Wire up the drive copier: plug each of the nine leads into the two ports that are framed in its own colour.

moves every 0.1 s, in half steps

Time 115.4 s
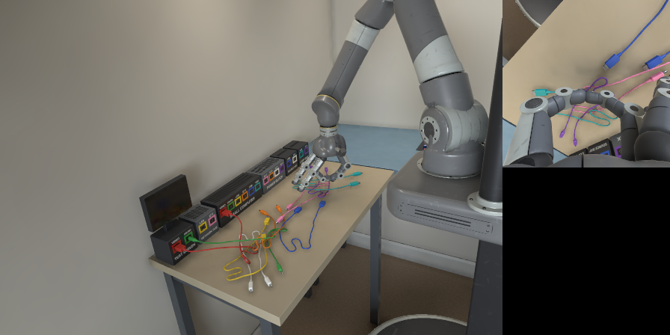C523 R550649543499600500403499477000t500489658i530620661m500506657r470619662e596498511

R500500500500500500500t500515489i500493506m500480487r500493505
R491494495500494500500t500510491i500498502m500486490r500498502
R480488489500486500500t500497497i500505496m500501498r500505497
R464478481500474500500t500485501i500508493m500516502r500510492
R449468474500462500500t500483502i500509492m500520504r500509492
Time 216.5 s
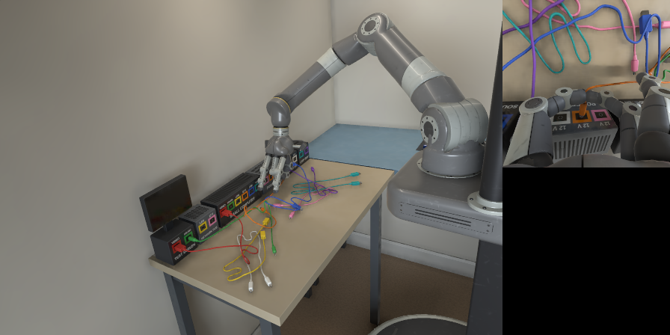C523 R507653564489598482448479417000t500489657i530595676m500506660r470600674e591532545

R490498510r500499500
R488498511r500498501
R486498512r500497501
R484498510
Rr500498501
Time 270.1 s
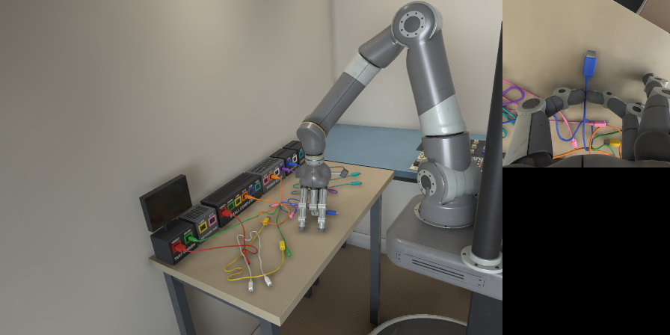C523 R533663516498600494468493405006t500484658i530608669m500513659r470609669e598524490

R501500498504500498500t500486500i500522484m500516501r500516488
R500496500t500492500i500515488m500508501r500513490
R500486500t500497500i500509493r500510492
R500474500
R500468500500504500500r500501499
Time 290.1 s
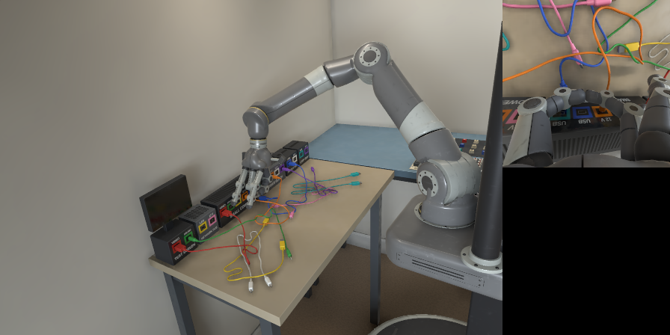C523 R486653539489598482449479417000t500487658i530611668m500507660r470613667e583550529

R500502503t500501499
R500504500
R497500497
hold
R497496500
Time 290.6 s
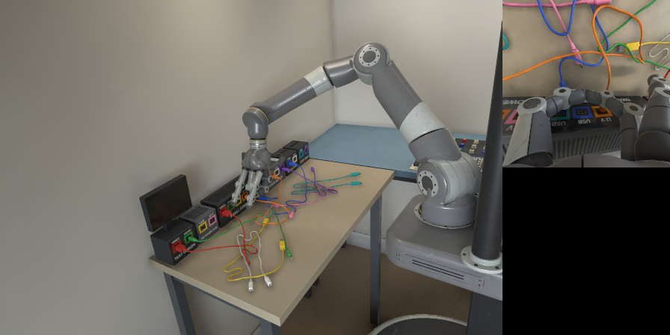C523 R485653539489598482449479417000t500487658i530611668m500507660r470613667e582550529

R500498503
R500500503
hold
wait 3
R508494496t500500499i500501499m500500499r500504497
R519486492t500494500i500506495m500508500r500506496
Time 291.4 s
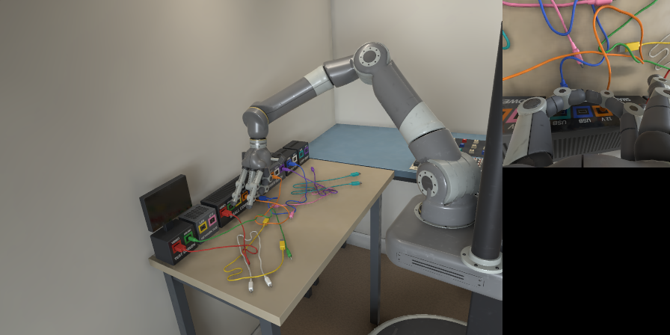C523 R486653539489598482449479417000t500486658i530611668m500507660r470613667e583549528

R528484491504498498500t500489500i500512491m500515500
R532488495507494495500t500488500i500512491m500516500r500506495
R538494497513488490500i500508494r500508493
R544500502520482488500
R542504503520482491500
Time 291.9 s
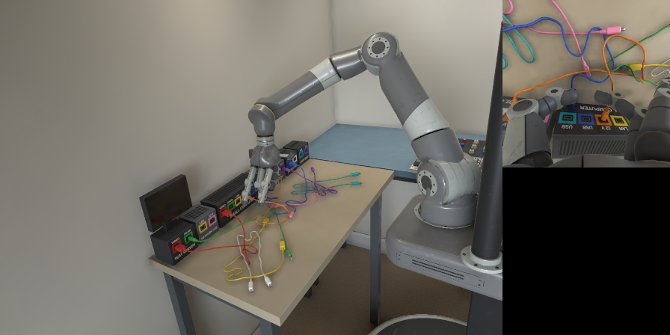C523 R496650538496600492456491411026t500474657i530624658m500524660r470623658e587542522

R533504504518486491500t500500501i500501499m500500501
R519502502
R506500499504498498500m500499500
hold
hold
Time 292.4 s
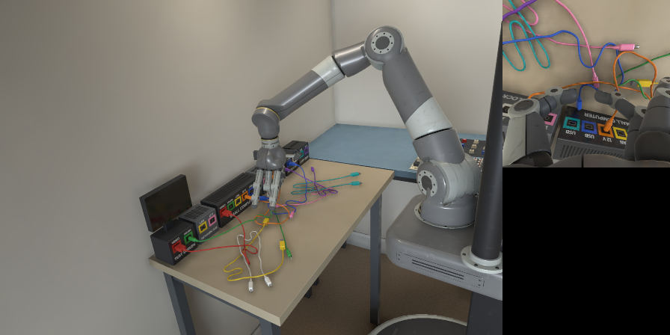C523 R501651539500600501462500408026t500474658i530623658m500524660r470625657e588539517

hold
hold
R495494506497498500500t500504500m500496500
R489490514497494500500t500503498i500500499m500494498r500498502
R484500523496492502500t500503500i500501499m500497500r500501500
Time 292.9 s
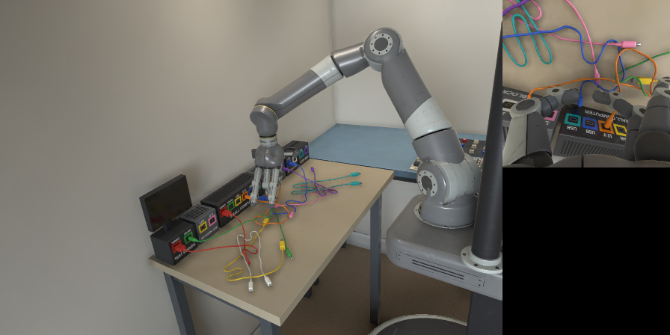C523 R499650541499600499465499406020t500477657i530621660m500520659r470624657e587540519

R480514525496490502500t500504498i500501499m500494497r500498502
R486530517497494500500t500509496i500499501m500486493r500496504
R495542506t500501500i500503497m500498500r500499500
R500542500t500498502i500505496m500506504r500502498
R500536500
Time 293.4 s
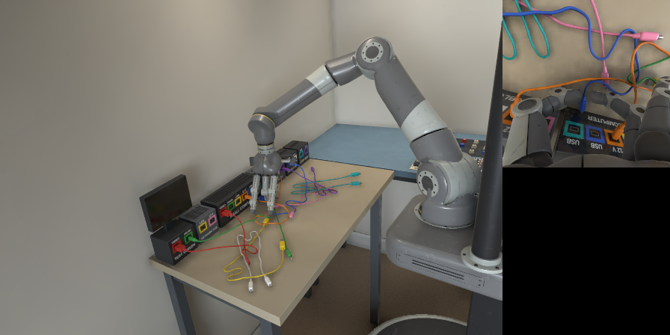C523 R497659544499600497468497405014t500480657i530623659m500517659r470623658e583546525

R500528500i500503497
R500522500
R500514500
hold
hold
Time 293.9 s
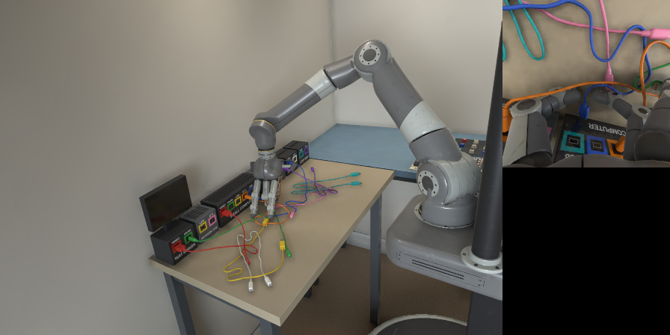C523 R497663544499600496468496405018t500479658i530626655m500519660r470625657e582548527

Ri500498502
Rt500506500m500496500
Rm500495500
Rm500495500
R500500500t500504500m500495500
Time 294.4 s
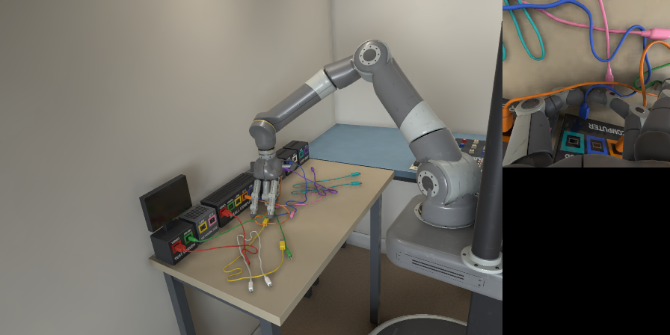C523 R497663544499600496468496405008t500484658i530626655m500515660r470625657e582548527

Rt500503500m500495500
Rt500503500m500495500
Rt500504500m500495500
Rt500504500m500494500
Rt500505499m500494499
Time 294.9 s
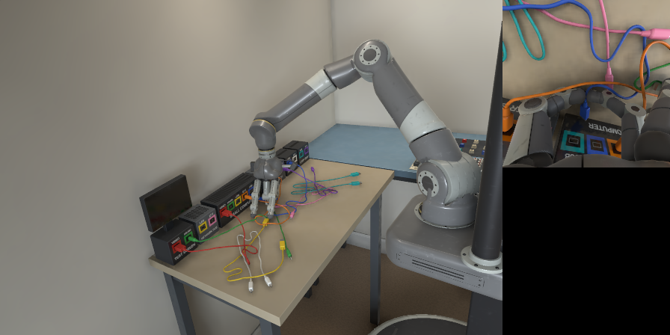C523 R497663544499600496468496405000t500487659i530626656m500510662r470625657e582548526

Rt500501498m500497498
R501502498t500505496i500495504m500492495r500497503
R505498491499504502500t500508495i500493506m500487492r500493506
R510496485497508500500t500510494i500493506m500484490r500493506
R511500483500508500500i500492506m500485491r500492506e510492498
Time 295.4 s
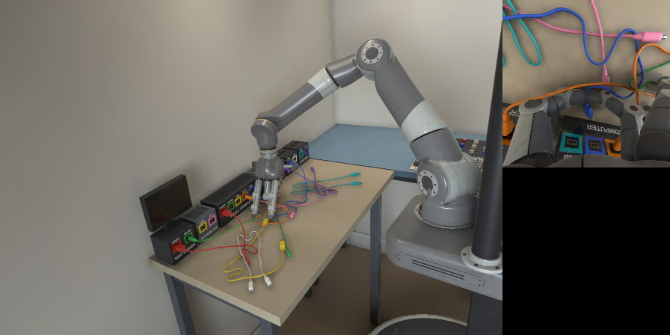C523 R498663542498600495465495407000t500489657i530620661m500507660r470618663e584547526

R508502483500508500500i500492506r500492506
R508502491500506500500t500506497i500492506m500490495r500492506
Rt500504498i500492505m500494497r500492505
Ri500492505r500492505
Ri500492505m500492496r500493504
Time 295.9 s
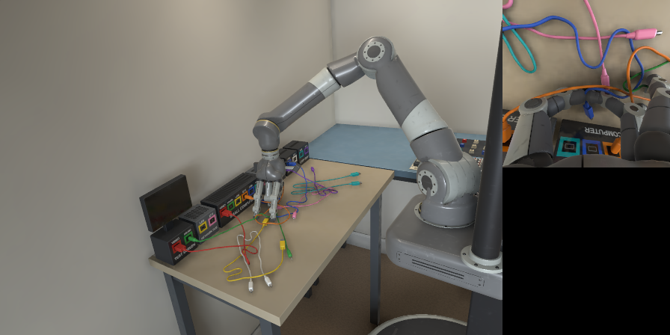C523 R499663540498600495462494408000t500488658i530608669m500507660r470608670e585546526

R500500500t500506497i500492505m500491495r500492505
Rt500505497i500495503r500494503
Rt500499498i500504498m500499497r500503498
Rt500490500i500506496m500511500r500506496
Rt500486501i500512492m500516501r500513491
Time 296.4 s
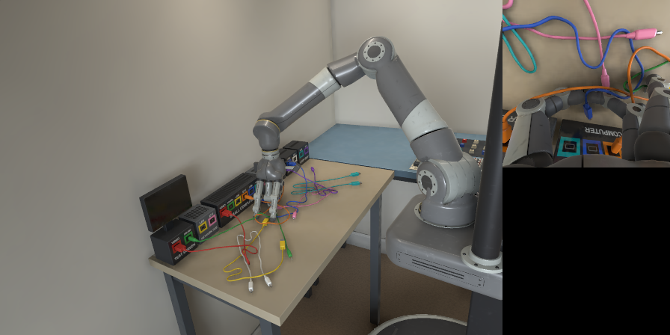C523 R499663540498600495462494408006t500484657i530610668m500513659r470610668e585546526

Rt500487501i500515488m500515501r500515489
R500498500t500490500m500511500r500513490
Rt500493500i500508494m500507500
Rt500495500i500503498
R500494500i500501499
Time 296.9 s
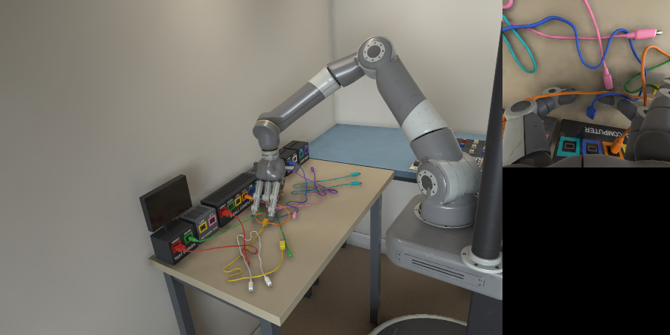C523 R499663540498600495462495408033t500471657i530624657m500527660r470624657e585546525

R500482500t500500501m500503500
R499470502t500507499i500500499m500494498r500499501
R493464502503498500500t500511497i500498501m500488495r500495504
R489466504504496498500t500512496i500495504m500485494r500491508
R482470506505496497500t500508497i500495504
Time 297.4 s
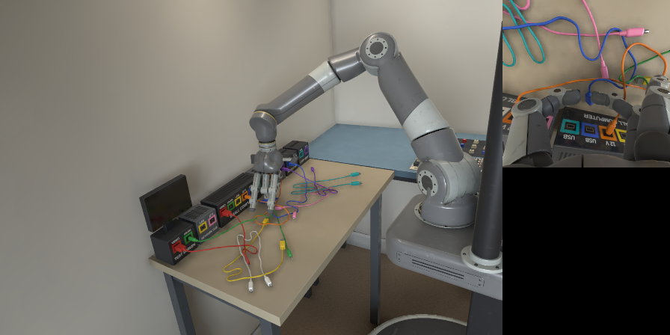C523 R497654541499600497464497407011t500481655i530613667m500515655r470618663e585543522

R481476508507496498500t500495502i500512490m500506504r500505495
Ri500513489
R499496502t500493503i500510492
R502500501
hold
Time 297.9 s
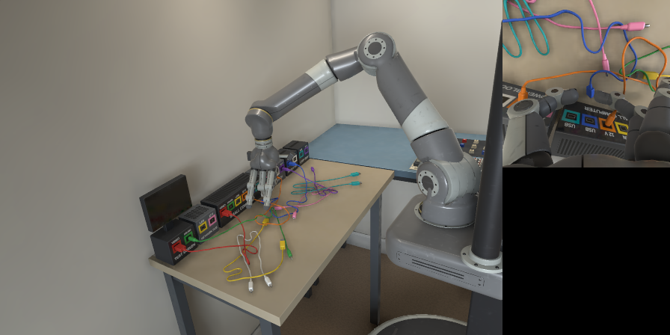C523 R495652542500600500465500406025t500475658i530624658m500523660r470624657e584543521

hold
hold
R499504504490498502500t500504500m500498501
R495510509479498506500t500505500m500496501
R496514515472498509500m500495500
R497514513471496510500t500502499i500501499m500497498r500499501
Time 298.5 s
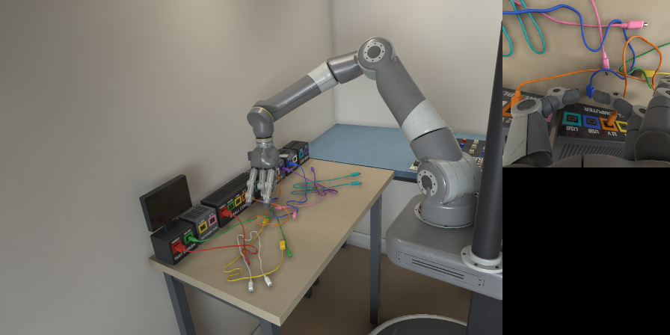C523 R494654543496599487466486407018t500478658i530623658m500520660r470624657e586548528

R497512510473496511500t500501500m500498500r500500501
R497510510477498510500t500501499i500500499m500495498r500499502
Rt500504497i500497502m500491496r500494505
R499500502496500502500t500501500i500502498m500498500r500499500
Rm500504502r500504497
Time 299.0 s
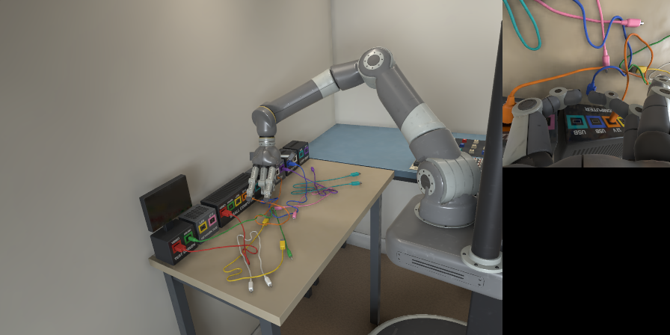C523 R494655544490595470470469410008t500481656i530617663m500513657r470618663e589555536

Ri500509492r500507494
R500502500t500499501i500505496
R501510498i500505496
R501518498i500502498
R498520499
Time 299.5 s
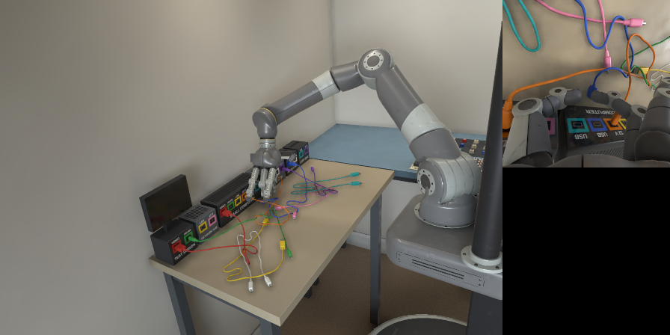C523 R494658544490595470470469410015t500480658i530624658m500518660r470625657e588556537

R498516496i500502498
R498512493
R496510489
R496510486
R496508486
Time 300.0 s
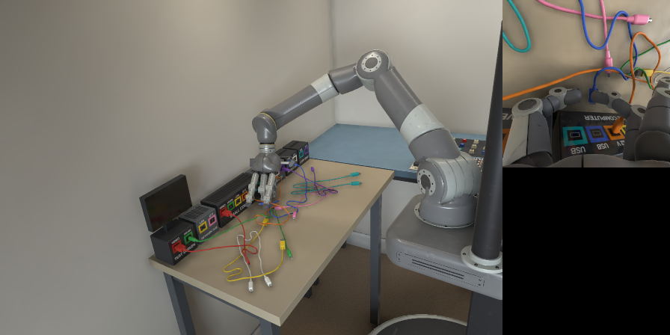C523 R493661542490595471470469410015t500480658i530623659m500518660r470625657e587557537

R496506486501500498500
R496508486503500500500
R495508483504500498500
R497508485504498498500m500500501
R496508489504500498500
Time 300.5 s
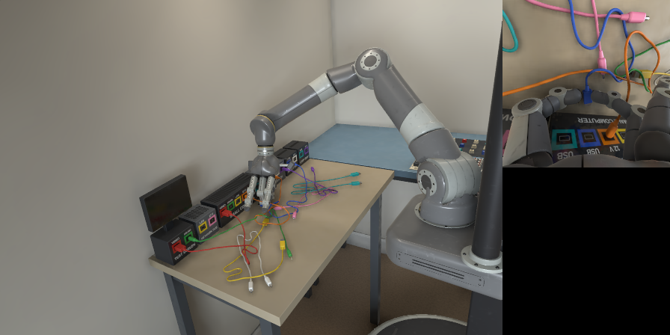C523 R492662539491596475469473409015t500480658i530623659m500518660r470625657e585555535

R498506493504500498500m500501501
R499506494504500498500
R499506494504500498500
R500506497504500498500
R498506499505500497500m500501501
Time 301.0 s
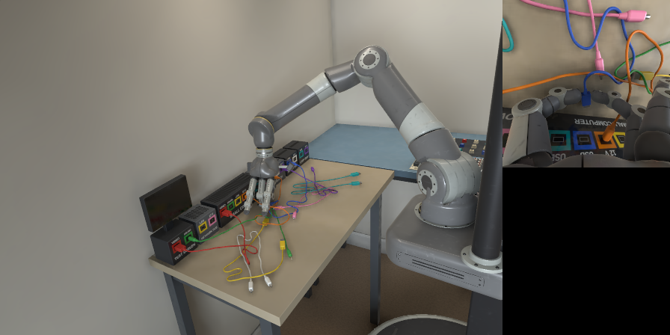C523 R492662538493598479469478408015t500480658i530623659m500518660r470625657e584553532

R500504497504500498500
R500504497504500498500
R500504497504500498500
R500504497504500498500
R500504497504498498500
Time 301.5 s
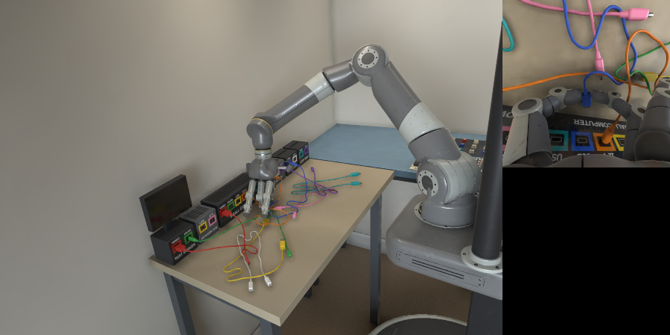C523 R491663538495599484468483407015t500480657i530623659m500519661r470625657e582551530

R500504497504498498500
R500504497504500498500
R501504498504500498500t500499501m500499500
R501504498503500500500
R500504497503500500500
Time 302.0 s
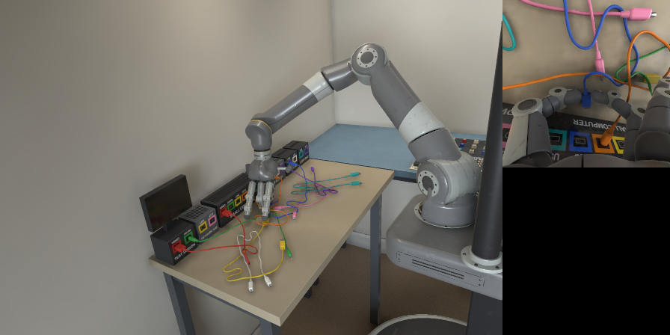C523 R491663538496599488469487406015t500480657i530623659m500518661r470625657e581550528

R500504497503500500500t500499502e499502502
R500504497504500498500
Rm500500499
R500504500501500498500
hold
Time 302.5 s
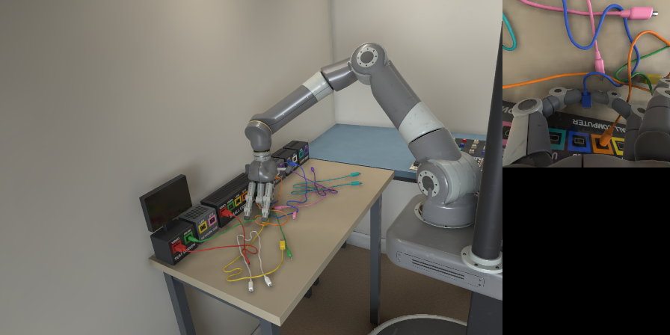C523 R491663537497600491468490406015t500480658i530623659m500518660r470625657e580550528

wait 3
Rm500499500
hold
hold
R500504497502494501500
R498504499502486504500
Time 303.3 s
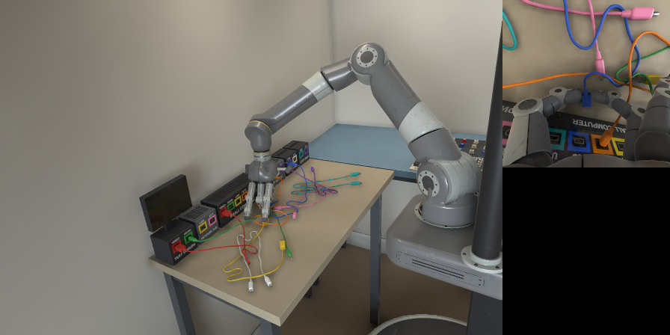C523 R491663537497600491470491405015t500480658i530623659m500518660r470625657e580550528

R498504499501484506500
R498504499501484506500
R498504499502484504500
R497504500501484506500
R497504500501484506500
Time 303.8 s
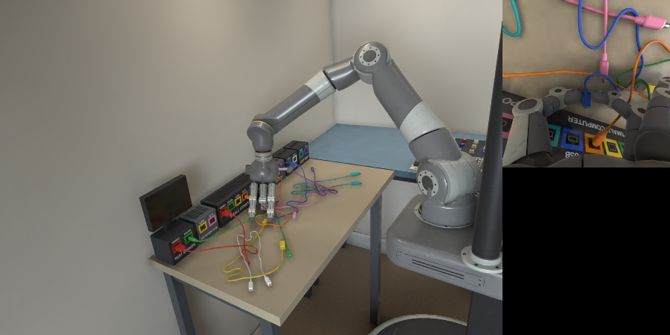C523 R491663537493599492485491402015t500480658i530623659m500518660r470625657e583550529

R498504499501484506500t500498502
R498504499501484506500
R500502500501484506500t500498501
Rr500499500
hold
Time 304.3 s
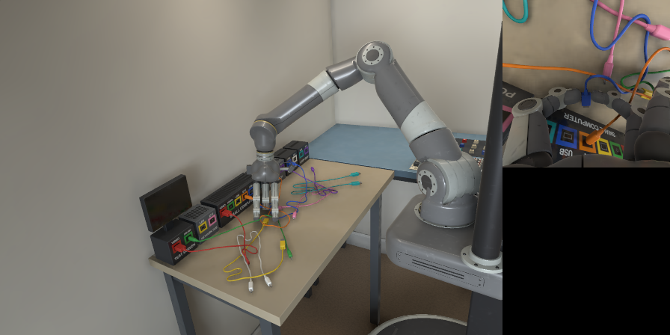C523 R490663537489599492498492400015t500479658i530623659m500518660r470625657e585550530

hold
Ri500502498
Rt500505497i500499500m500492496r500499502
Rt500510495i500496503m500485492r500496503
Rt500513493i500494505m500480489r500493506
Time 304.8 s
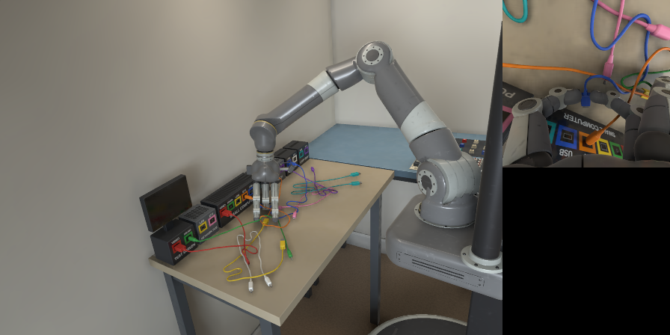C523 R490663537489599492498491400012t500480657i530618663m500516659r470624658e585550530

Ri500494504r500492506
R500498500t500512494i500495503r500492506
R502486501i500497502r500492506
R503470503t500512494i500499501r500492505
R504456501r500492505
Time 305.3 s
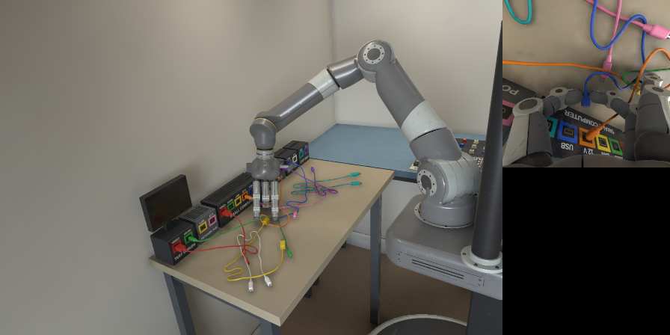C523 R491660537489599492498491400011t500482657i530606671m500516659r470612666e586548529

R504450498i500502499r500492505
R504454495500508500500t500512494r500493504
R504464495500520503500r500493504
R508480491501536506500r500493504
R511492486502548507500
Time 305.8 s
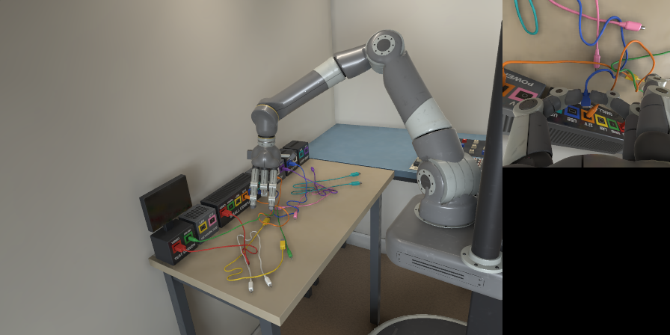C523 R492649536486599494483492402011t500482657i530608670m500516659r470601673e591541522

R513496484504556508500m500480489r500494503
R510498488507558508500e511464448
R500506497505552507500
R485514509503540505500
R477518515503522503500
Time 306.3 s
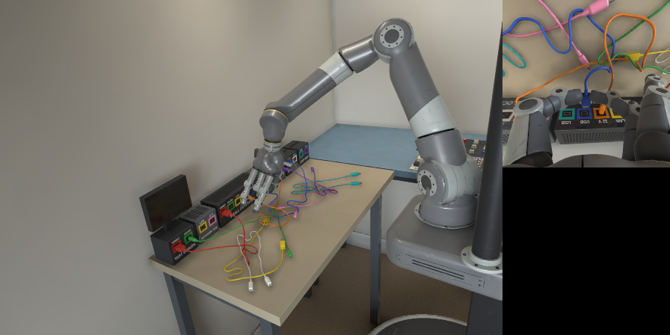C523 R492650535480598507438493422011t500482657i530608670m500516659r470596675e590534511

R479516514
R487508510
hold
hold
hold
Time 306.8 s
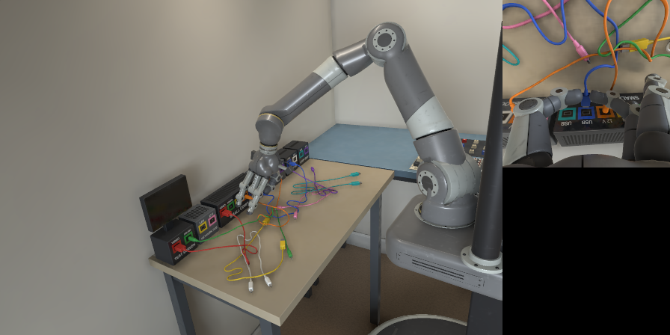C523 R489653537480598509436493423011t500482657i530608670m500516659r470596675e587536513

hold
Ri500505497r500511494
Ri500506496r500512493
Rr500512493
Ri500504497r500512492
Ri500504496r500512492
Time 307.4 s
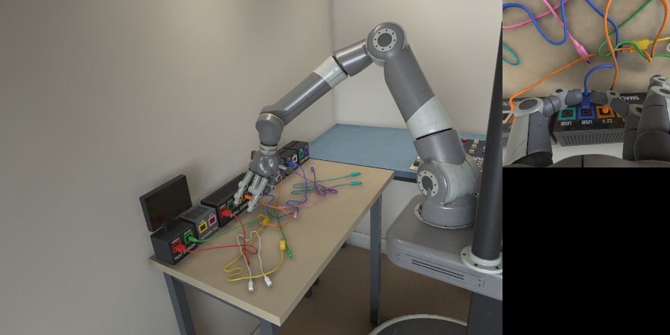C523 R489653537479597509436493423011t500482657i530614666m500516659r470612666e587536513

Ri500504496
Ri500507494r500506496
Ri500510492r500505497
hold
hold
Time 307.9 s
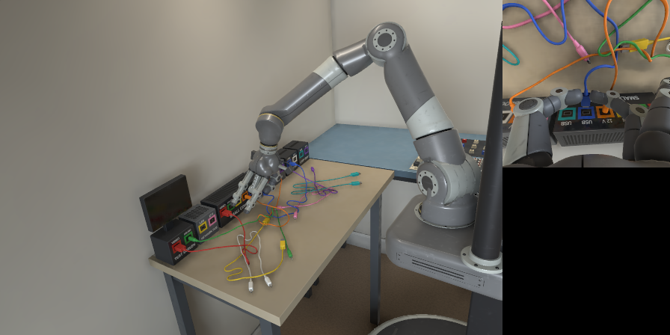C523 R489653537479597509436493423011t500482657i530625656m500516659r470622659e587536513

R496500505502494501500
R492500509502486504500
R490500512502484504500
R490500512502484504500
R491500511502490504500
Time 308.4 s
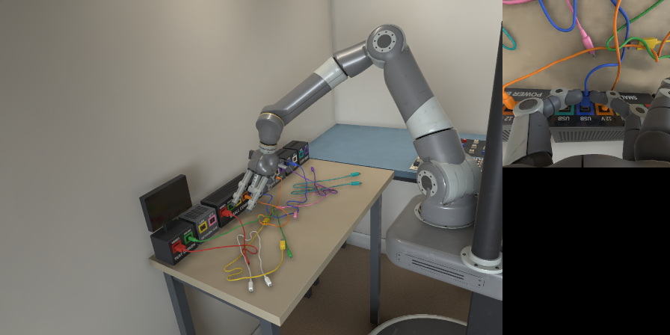C523 R487653540476597507447493416011t500482657i530626656m500516659r470622659e588538516

R492500509
R493500505
R492500504
hold
hold
hold
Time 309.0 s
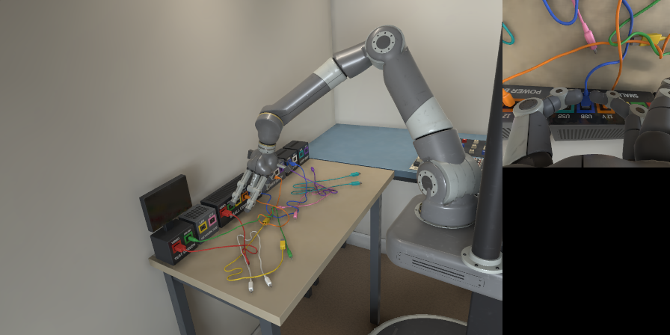C523 R486653541475596508447493416011t500482657i530626656m500516659r470622659e588538517

R496500505500498500500
hold
R496500502
hold
hold
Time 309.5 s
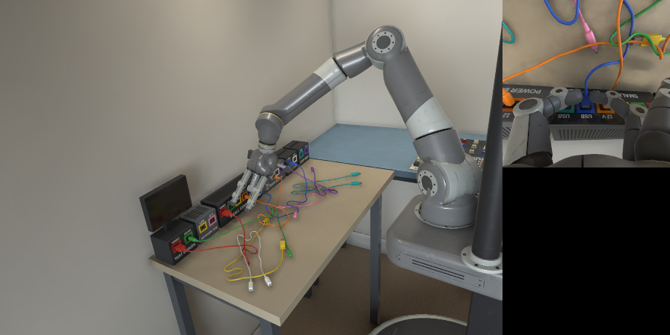C523 R486653541475596507448493415011t500482657i530626656m500516659r470622659e588538517

R503500497
R508500493
R508502493
hold
hold
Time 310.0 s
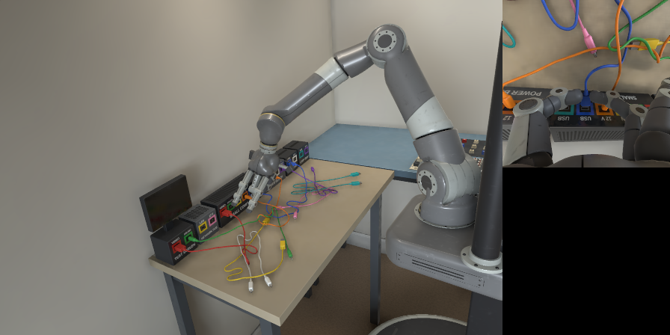C523 R487653540475596507448493415011t500482657i530626656m500516659r470622659e589538516

hold
R497500503498502496500
R495500503493502492500
R493500505
R493500505
